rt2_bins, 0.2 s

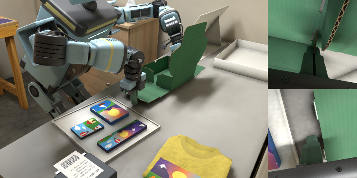R 476 -194 19, 3 8 -100, 21 97 9, 0. L 579 208 55, 51 -18 -84, 22 97 -7, 2. Base. Camera 859 -1009 591, -37 79 -49, 90 44 3

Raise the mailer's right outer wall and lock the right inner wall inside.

0 130 134 126 140 126 128 255 128 128 128 127 127 128 255 128 128 128
